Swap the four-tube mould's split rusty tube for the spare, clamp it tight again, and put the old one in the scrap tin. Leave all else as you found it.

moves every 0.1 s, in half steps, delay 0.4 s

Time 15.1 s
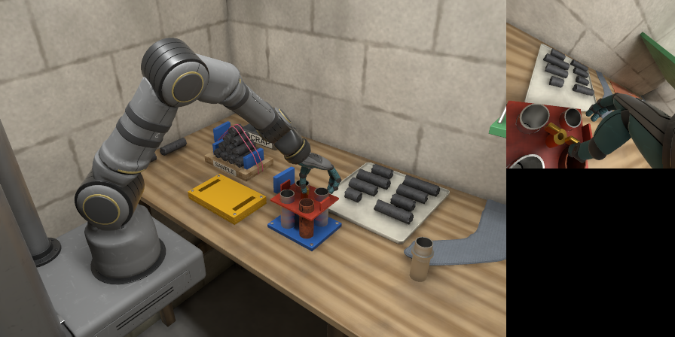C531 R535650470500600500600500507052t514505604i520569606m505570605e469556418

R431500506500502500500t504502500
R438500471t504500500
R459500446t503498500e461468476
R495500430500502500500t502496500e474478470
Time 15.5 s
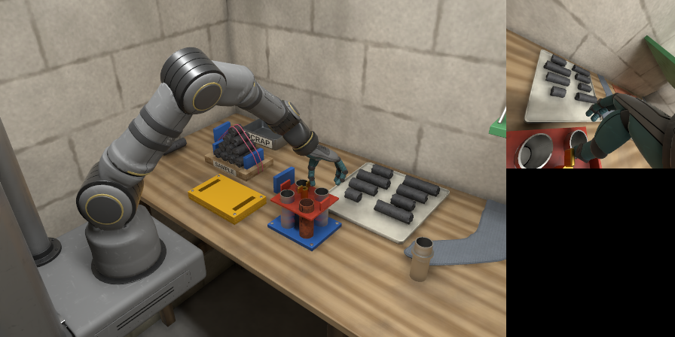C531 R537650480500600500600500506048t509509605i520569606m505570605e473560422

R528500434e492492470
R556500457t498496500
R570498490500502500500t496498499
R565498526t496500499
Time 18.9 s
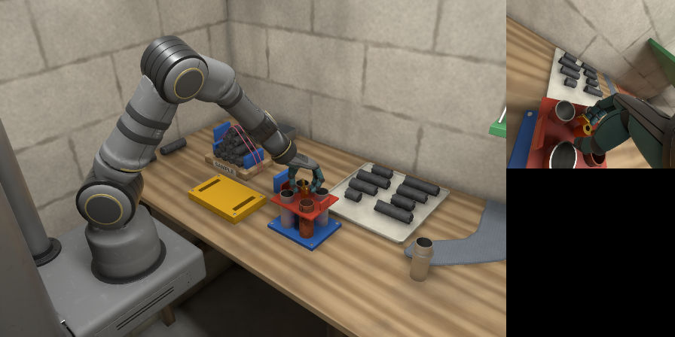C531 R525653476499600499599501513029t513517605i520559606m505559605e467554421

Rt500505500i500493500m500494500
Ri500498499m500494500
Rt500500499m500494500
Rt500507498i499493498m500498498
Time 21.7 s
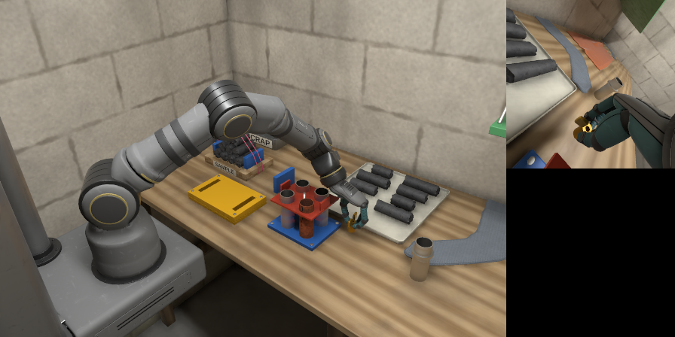C531 R554670459499600500575500434010t513525604i521547606m505550605e486577429

hold
hold
Rt502511497i498493497m500495498
R500500500499498498500t501504499i499498499m500498499
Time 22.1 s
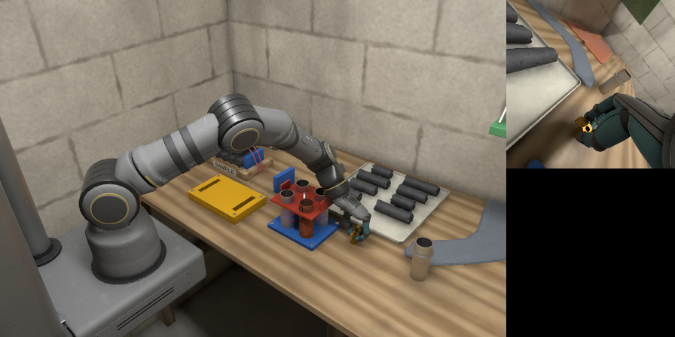C531 R555677458499600500572501431010t513525604i521547606m505550605e489584430

Rt500499500i500501500m500501500
Rt500499500i500501500m500502500
Rt500499500i500502500m500502500
R498494501t500498500i500502500m500502500
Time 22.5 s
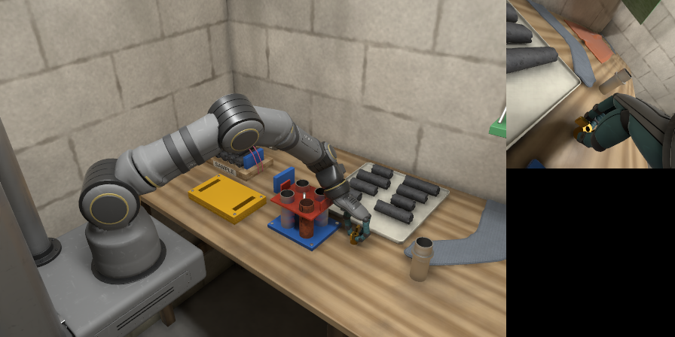C531 R555677458499600500572501431011t512525604i521547606m505550605e489584430

R496470501503500500500t500495500i500507500m500505500
R491440505505500503500t500490500i499514499m500511500
R481408506511500509500t500493500m500509500
R469390510513500515500t500497500i499508499e471432459
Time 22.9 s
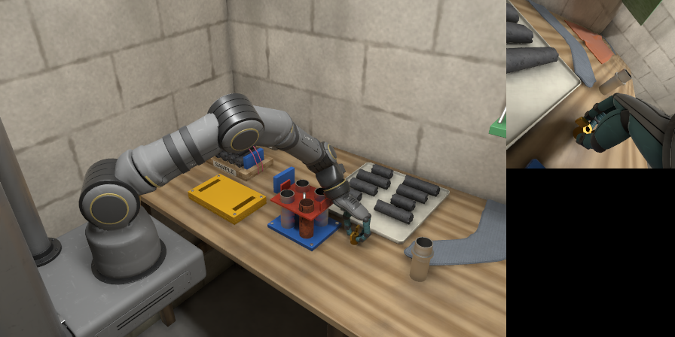C531 R555677458499600500573500431015t512523605i521549606m505552605e489584430

R458384512518500521500e467432452
R448390516522500526500e466438451
R442418518526500528500
R442452518528502529500
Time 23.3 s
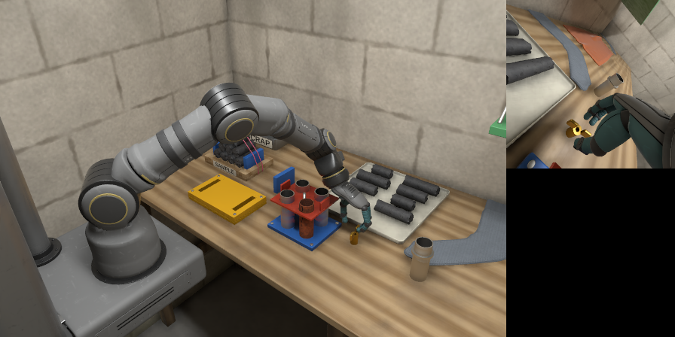C531 R553667459496600504573505431033t512515605i520562605m505561605e486578428

R452482515522502526500
R464496510517500520500
R480500507510500512500
hold
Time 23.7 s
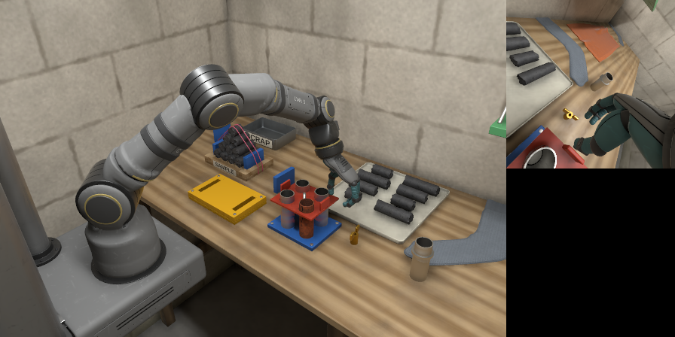C531 R543649462482597517570525433034t512516605i520563605m505562605e481567420

hold
hold
R500500500
hold
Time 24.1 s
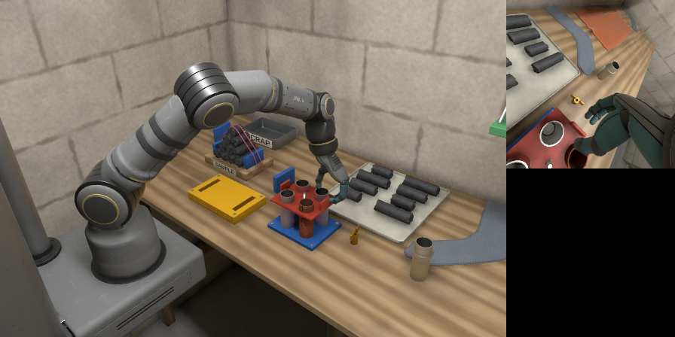C531 R537648464472592526567538436034t512516605i520563605m505562605e479565416

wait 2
R500518500t500504500i500498500m500497500
R500538500t500506500i500496500m500495500
R500550500
R499546498t500505500i500496500m500495500
R500530500502500499500t500505500i500496500m500495500
Ri500496500m500495500
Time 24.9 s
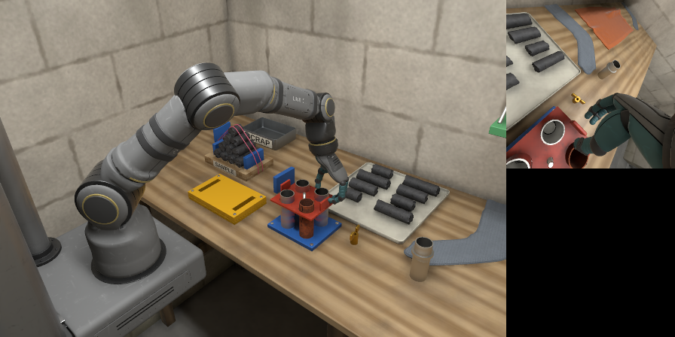C531 R537649464471592527566539436033t512516605i520563605m505562605e479565416

R500504500t500504500i500496500m500495500
Rt500505500i500496500m501495500
Rt500505500i500496500m501495500
R500500500t500505500i500496500m500495500
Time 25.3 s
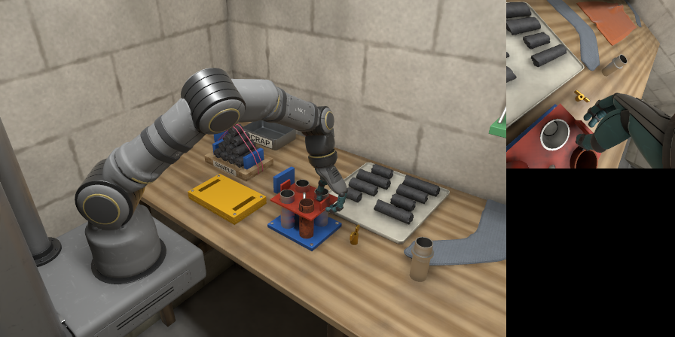C531 R537657464471592527566539436021t512523605i520558605m505556605e481568417

Rt500505500i500496500m500495500
Ri500496500m500499500
Rt500500499i500495500
Rt500500499i500495500
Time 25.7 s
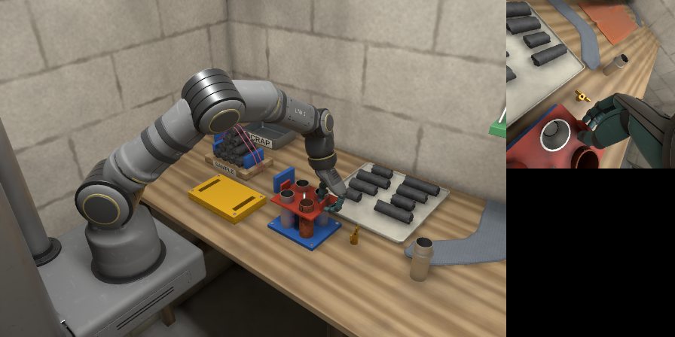C531 R537657464472592527567539436010t513528605i520553605m506550605e481568417

Rt500502499i500498500m500498499
Rt501510498i500498499m499496498
Rt502516495i499496498m499493497
Rt502520493i498493497m499492496
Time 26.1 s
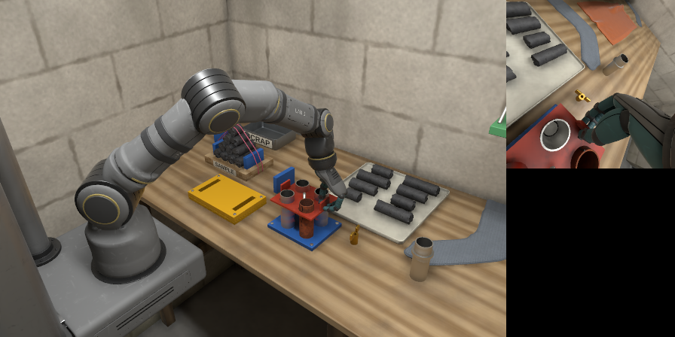C531 R537657464472592527567539436006t512530605i520548605m506548606e481568417

Rt502518493
R500484500m499491496
R500456500e489488491
R502426496501498502500e480478486
R505404488501496502500e473470481
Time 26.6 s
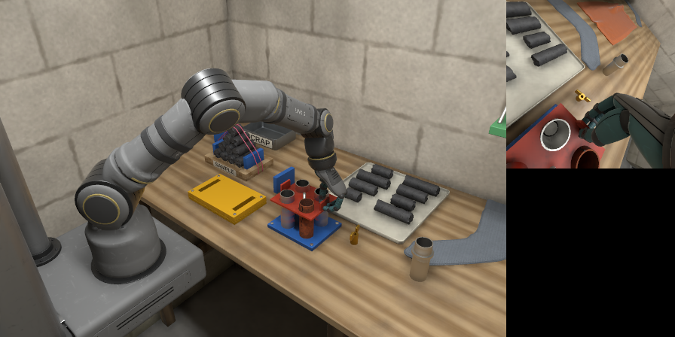C531 R537657464472592527567539436003t513531605i520547605m505548605e481568417

R514406464500486500500e471468472
R525432434500474500500
R533462406500462500500
R538482394500456500500t500517494i499492497
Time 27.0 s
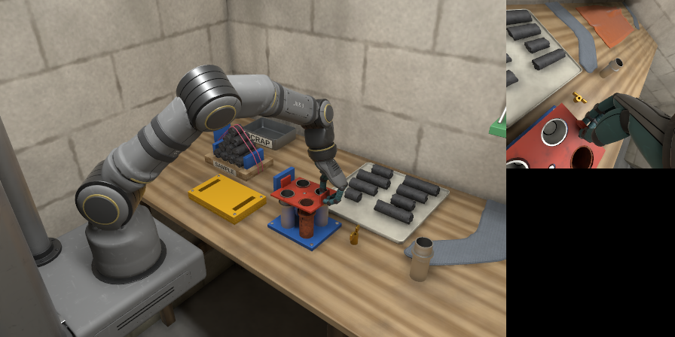C531 R537650464472592526567539437004t513531605i519547605m504548606e480566416

R538500391501456502500
R536520395501458502500e503518439
R531550410503464503500e516530444
R524580432501472502500e526540457
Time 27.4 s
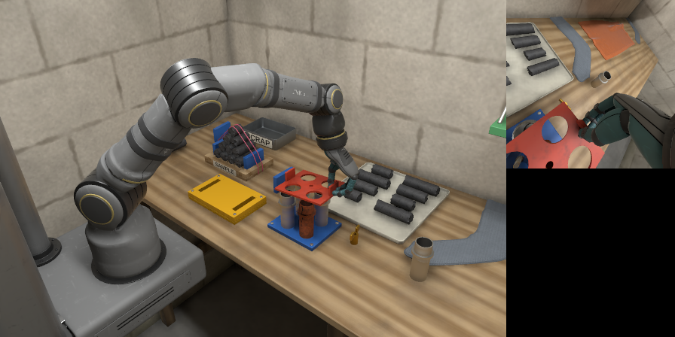C531 R541639452469593521577538448004t513531605i519548605m504548606e475561410

R516604454501480502500e533546471
R511616467500486503500e538554480
R509614471500490503500e537556484
R508604475501490502500
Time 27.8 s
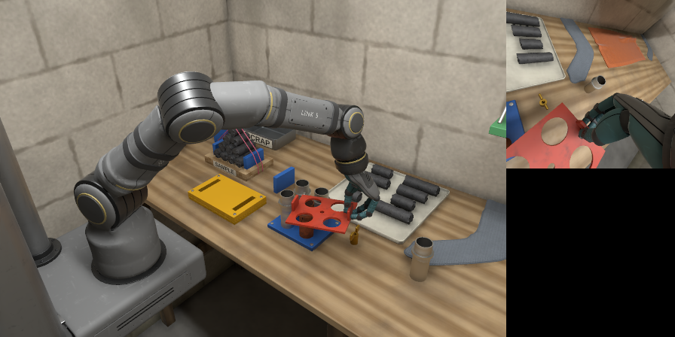C531 R547644435464592513587538468004t513531605i519547605m504548606e475563400

R506588482503492503500
R502568490502496506500
R502550499501500507500
R500540500501500507500
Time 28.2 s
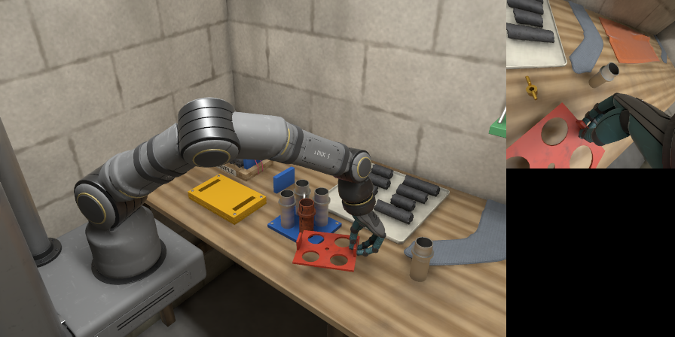C531 R549664428462592510589539476004t512531605i519547605m504548606e481571395

R500528500501500507500
R500516500
hold
Rt500517493
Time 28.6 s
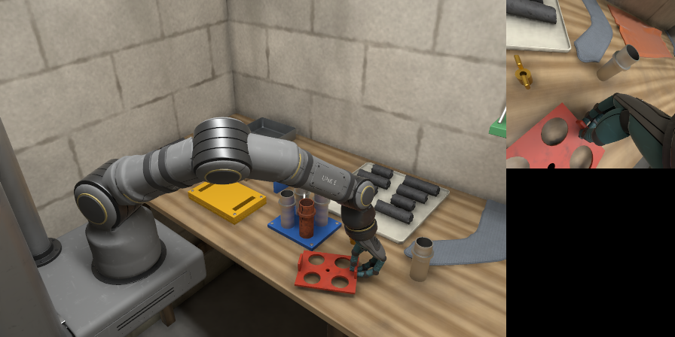C531 R550676427460591510588541479004t512531605i519547605m504548606e485579395

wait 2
R498502501500498500500t500509497i500496498m500495498
Rt501500500i500501500m500500501
Rt500499500m500501500
R500500500501500502500t500499500i500502500m500502500
R500498500t500499500i500502500m500503500
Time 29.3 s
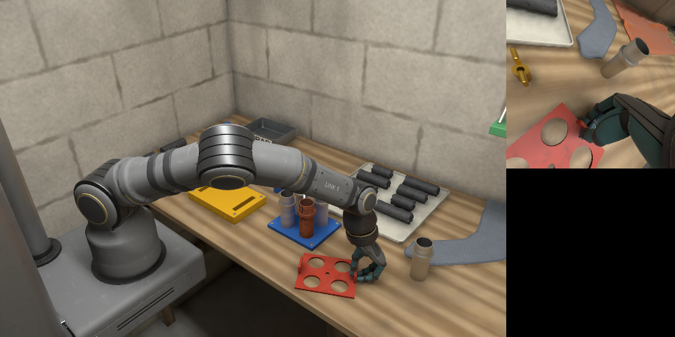C531 R550679427458590510588543479004t512531605i519547605m504547605e487582395

R500492500t500498500i500503500m500504500
R497472505t500491499i500509500m500508500
R490450513499498496500t500487499i500513500m500513499
R476434539500492487500t500484499i500517500m501516499e468438506
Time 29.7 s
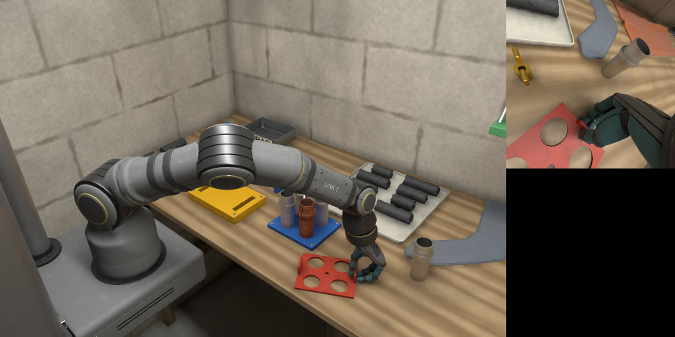C531 R549679427458590510588543480007t512529605i519549605m504548606e487582395

R458428568499488477500t500483500i500518500m501518500e456420519
R442430589498484470500t501483500i500518500m501517500e446410538
R433434600498482467500i500511500e439410555
R430436602498480467500i500506500e434416564
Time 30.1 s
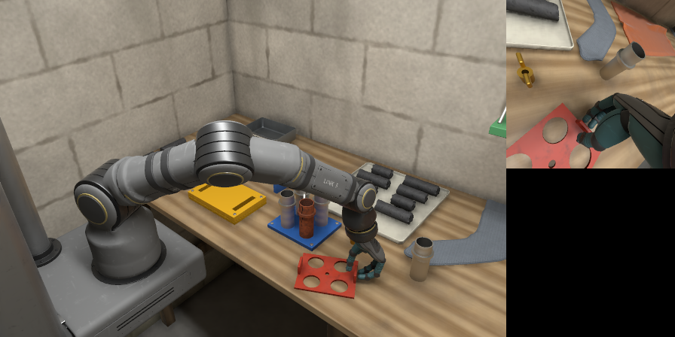C531 R549675427458590510588543480021t512522605i520556605m504556605e486580395

R430438602497480469500t500497500e432426569
R434442598495482470500e434440564
R441446590497484471500e439454555
R452458573496486477500
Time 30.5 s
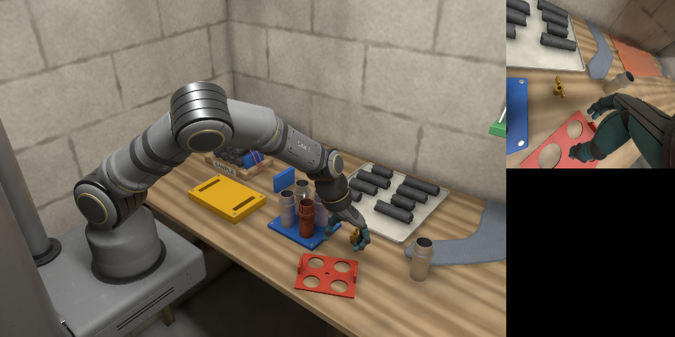C531 R541663440473596506595527487061t513503605i520577605m505576605e477565401

R465470554497490481500
R480484533
hold
hold
